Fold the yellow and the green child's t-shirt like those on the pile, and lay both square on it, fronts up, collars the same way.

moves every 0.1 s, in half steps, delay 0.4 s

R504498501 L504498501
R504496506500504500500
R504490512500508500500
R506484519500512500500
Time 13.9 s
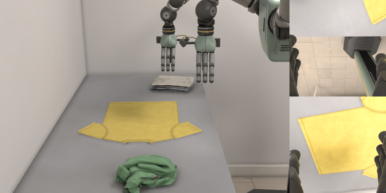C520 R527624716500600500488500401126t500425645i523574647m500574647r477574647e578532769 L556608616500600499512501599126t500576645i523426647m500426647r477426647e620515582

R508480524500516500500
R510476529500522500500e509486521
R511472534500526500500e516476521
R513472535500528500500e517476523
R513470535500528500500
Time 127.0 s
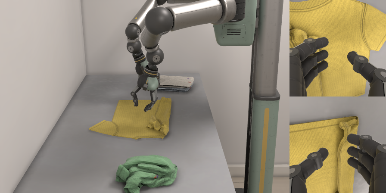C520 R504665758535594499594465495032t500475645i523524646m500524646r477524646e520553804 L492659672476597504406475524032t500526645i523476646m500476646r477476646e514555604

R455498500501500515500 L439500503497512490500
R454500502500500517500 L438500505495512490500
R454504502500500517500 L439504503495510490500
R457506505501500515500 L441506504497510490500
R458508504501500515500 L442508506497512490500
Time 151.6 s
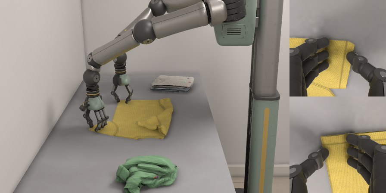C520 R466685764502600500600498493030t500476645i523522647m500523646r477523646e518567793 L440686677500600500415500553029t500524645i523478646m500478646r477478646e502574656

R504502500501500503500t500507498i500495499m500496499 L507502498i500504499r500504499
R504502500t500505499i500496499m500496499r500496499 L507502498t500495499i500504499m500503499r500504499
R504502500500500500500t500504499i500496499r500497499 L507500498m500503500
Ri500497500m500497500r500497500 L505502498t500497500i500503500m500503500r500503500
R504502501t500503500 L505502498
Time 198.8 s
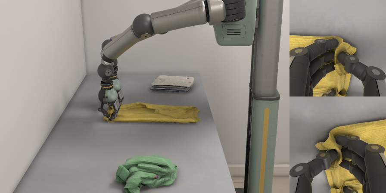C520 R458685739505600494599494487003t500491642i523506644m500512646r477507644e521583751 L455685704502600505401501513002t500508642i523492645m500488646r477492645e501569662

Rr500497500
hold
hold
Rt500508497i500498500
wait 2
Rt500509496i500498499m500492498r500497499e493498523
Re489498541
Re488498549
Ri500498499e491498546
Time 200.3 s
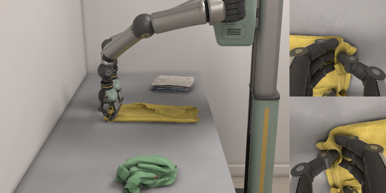C520 R458685739505600494599495487003t500492643i523505644m500512646r477506645e520582758 L455685704502600505401501513002t500508642i523492645m500488646r477492645e501569662

R509502503e494486511 L504502500
R511498504e496486518 L507496498499500502500
R512488502499500502500e497484531 L509486499
R516474502500500504500 L511474498500500504500
R519462501500500506500m500491497 L516462497502500507500r500503499
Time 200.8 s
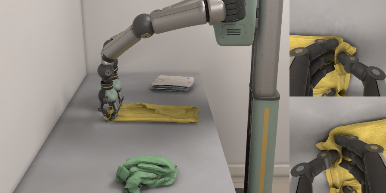C520 R458685739504600494599495487003t500492643i523505644m500512646r477506645e517577765 L455685704502600505401501513002t500508642i523492645m500488646r477492645e501569662

R523458500499500508500i500498500r500497499 L522456498502500505500t500493497
R524454498499500508500 L522454498502500505500m500507498
R526454499499500508500 L525456496502500507500i500502500
R529456498499500508500 L527458497502500507500
R533458497499500508500 L529458496502500507500m500508497
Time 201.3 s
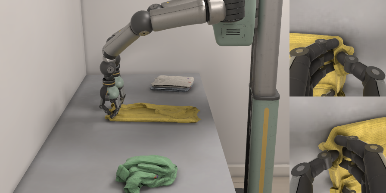C520 R461679739501600494599499487002t500493642i523504644m500512647r477506645e516570780 L457680704498600506401498513002t500507642i523493645m500488646r477493644e500562653

R533460497500500506500 L534460495502500507500i500501499
R536462496500500506500 L536462496502500505500t500494498
R537464497499500508500 L536464496502500505500
R539468498501500509500 L538468495502500507500
R542470496501500509500 L541470494502500507500t500493497m500509497r500503499
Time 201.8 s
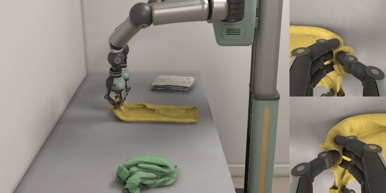C520 R468667738492600494599507488002t500493642i523503644m500512647r477506645e518563794 L464668703492599508401491513001t500506641i523494645m500487647r477493644e500554642

R543472495500498506500 L543472495500500504500i500501500e505478481
R544474495500498506500e504476517 L543472495500500504500
R544478497500500506500r500497499e503474514 L542476496502500507500
R539480498500500506500 L540482496502500507500r500504499
R535484498500500506500t500509497 L534486495
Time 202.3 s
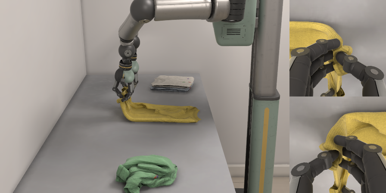C520 R477658737484599494598515488002t500493642i523503644m500512647r477506645e520559803 L474659702486599510402485512001t500506642i523495644m500487647r477493644e501548634

R527490497 L527490497501500503500
R515496499t500509496 L518494498
R506498500500500500500i500498500m500490497r500497499 Li500501500
hold
Ri500498499m500489496 Lm500510497
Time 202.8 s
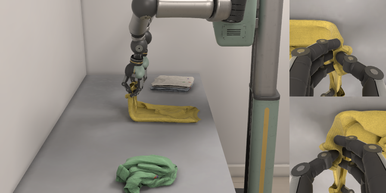C520 R487653736478597494597521488002t500493643i523503644m500512647r477505645e521555806 L484654701481598511403480512001t500506642i523495644m500487647r477494645e503545630

Rt500509495i500498499r500496498 L502498501t500493497
hold
hold
R498500499t500509496 Lt500492497m500510496
L500498500
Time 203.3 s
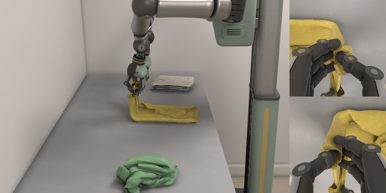C520 R488653736478597494597521488001t500494643i523502644m500513647r477505645e521555806 L485654701481597511403479512001t500506642i523495644m500487647r477494645e503545629

Li500501500
Rr500497499 L502498501r500504499
R503498499 Lm500511496
Lt500492496
Li500501500
hold
B496500500
Li500501499 B485500500
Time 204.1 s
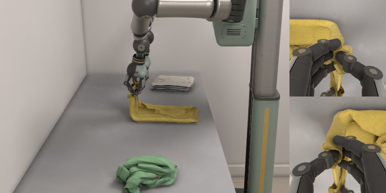C520 R488653735478597494597521488002t500494643i523502644m500513647r477504645e521555806 L485653701481597511403479512001t500505643i523496644m500487648r477495645e503545629

B470500500
B456500500
B447500501
B442500501
B441500500
B446500500
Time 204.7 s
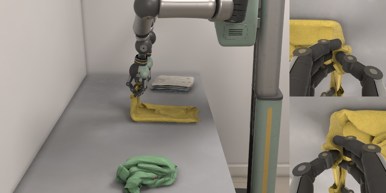C520 R495654734479598494597520488002t500494643i523502644m500513647r477504645e533555804 L492654700481598511403480512001t500505643i523497644m500487648r477495645e514544628

B453500500
B464500500
B478500500
hold
hold
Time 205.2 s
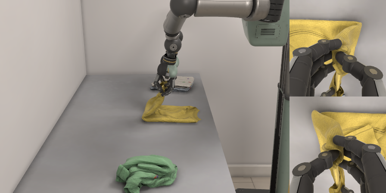C520 R528653730478597494597521489002t500494643i523502644m500513647r477504645e562555800 L524653695480597511403479512001t500505643i523497644m500487648r477495645e544545624

hold
hold
hold
hold
hold
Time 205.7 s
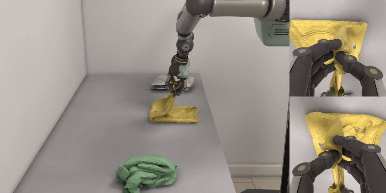C520 R534653729478597494597521488002t500494643i523502644m500513647r477504645e568555799 L531654695481597511403479512001t500505643i523497644m500487648r477495645e550545624

hold
hold
hold
hold
hold
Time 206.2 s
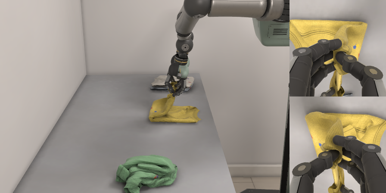C520 R535653729478597494597521488002t500494643i523502644m500513647r477504645e568555800 L532653695480597511403479512001t500505643i523497644m500487648r477495645e550545623

hold
hold
hold
R506502500501500503500 L506502500501500503500
R515506499500500506500 L515506499500500506500
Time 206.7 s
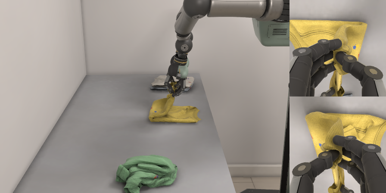C520 R535653729478597494597521488001t500494643i523502644m500513647r477504645e568555800 L532653695481597511403479512001t500505643i523497644m500487648r477495645e550545623

R522512498500500511500 L522512498501500509500
R526516499502500511500 L526516499502500511500
R527518497501500513500 L527520497501500513500
R529522498501500515500 L529522498501500515500
R529524498501500515500 L529524498503500516500
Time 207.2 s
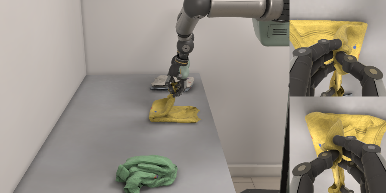C520 R537654729475597494596524489002t500494643i523502644m500513647r477504645e568556800 L533655694478597511404476512001t500505643i523497644m500487648r477495645e550546623

R527524497501500515500 L527524497503500516500
R527524497501500513500 L527524497501500515500r500504499
R526524499503502514500 L526524499501500515500
R526526499503502516500m500489496 L524528498501500515500
R524526498501500515500 L524528498503500514500e503542503
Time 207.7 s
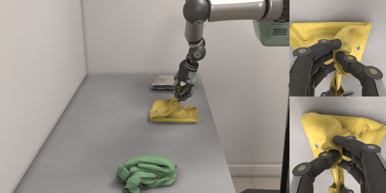C520 R543660728463593495592537489002t500494643i523502644m500513647r477504645e568562798 L540661694465593513408463511001t500505643i523497644m500487648r477495645e549553624

R522528499501500515500t500510495 L524528498503500514500e510554495
R522528498503500516500 L522528498501500515500e508556496
R522528498503500516500 L520528497501500515500e508544507
R522528498501500513500 L520528499503500516500e504530517
R522526499501500513500 L519526501503500516500
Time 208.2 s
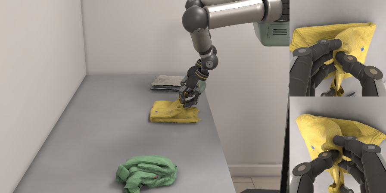C520 R549668728450587497586549489001t500494643i523502644m500513647r477504645e567570794 L546668693453587515413451511001t500505643i523497644m500487648r477496645e550564626

R517524500501500513500 L519524501501500513500
R515520499500500511500 L515520499501500509500
R511514500502502507500 L511514500500500506500
R508506501500500504500 L504506500500500504500
R504500500
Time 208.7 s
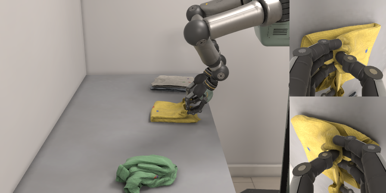C520 R554676727439579499579561491001t500494643i523502644m500513647r477504645e569581788 L551676693441579517421439510000t500505642i523497644m500487648r477496645e550573631

R503496499500500500500 L502498501
R503498499
hold
hold
hold
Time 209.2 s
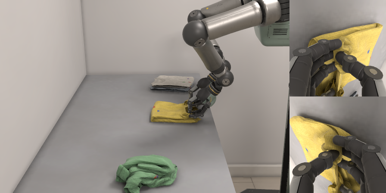C520 R555678727435576499576565491001t500494643i523502644m500513647r477504645e569584787 L552679693437576517424436510000t500505642i523497644m500487648r477496645e550573635

hold
Rt500508496 Lt500493497i500500501r500502499
R504496500t500503499i500503501m500492498r500501500 Lt500498500i500497502m500508498r500499500
Rt500495501i500509502m500498499r500506501e498496495 L502496501t500506502i500493503m500502499r500494501
R504496500t500493501i500510502m500500499r500508501 L504494500t500508502i500492502m500501499r500493501
R504494500t500493502m500499499r500506502 Lt500508502r500494501
R504494500t500492501i500506501m500503499r500506501 L504496500t500508501i500494500m500497499r500494500
R504494500t500496501m500502500r500503501 L504494501t500504500i500497500m500498499r500497500
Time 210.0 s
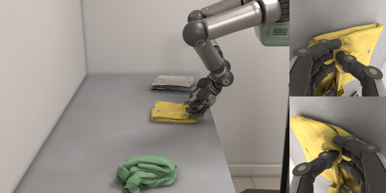C520 R556678727435576499576564490002t500493644i523503645m500512648r477505645e569584786 L552679693438576517424436510001t500506643i523495645m500487648r477495645e550573634

R506494500t500495500i500505500m500505500r500505500 L504494501t500505500i500495500m500495500r500495500
Rt500498500i500503500m500503500r500502500 L504496500t500502500i500497500m500497500r500498500
R504494500t500495500i500505500m500505500r500505500 L504496500t500505500i500495500m500495500r500495500
R504494500t500498500i500502500m500502500r500502500 L504494501t500503500i500497500m500497500r500497500
R504494500t500495500i500505500m500505500r500505500 L504494501t500506500i500495500m500495500r500494500
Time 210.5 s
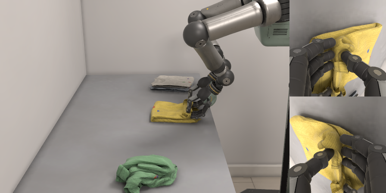C520 R556677727435576499576564491012t500484645i523514647m500514646r477514647e570585787 L553678693438576517424436510011t500515645i523487646m500487646r477486646e550574632

R504494500t500498500i500502500m500502500r500502500 L504496500t500503500i500497500m500498500r500497500
Rt500495500i500505500m500505500r500505500 L504496500t500505500i500495500m500495500r500495500
Ri500504500m500504500 Lt500504500
hold
hold
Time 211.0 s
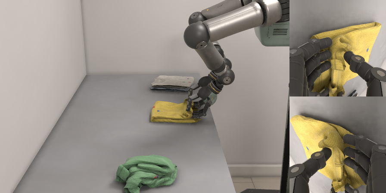C520 R557676727435576499576564491023t500479645i523519646m500519646r477519647e571587788 L553677692438576517424436510023t500521645i523481646m500480646r477480646e551575631

hold
R509492499499500497500t500498500i500501500m500501500r500502500 L507494503499500497500t500501500i500499500m500499500r500499500
R516484497498500493500 L515486501498500493500t500501500
R518480496500500489500t500498500i500502500m500502500 L522480499500500489500t500502500i500498500m500498500r500498500
R521478495500500487500e490484492 L522478498499500487500
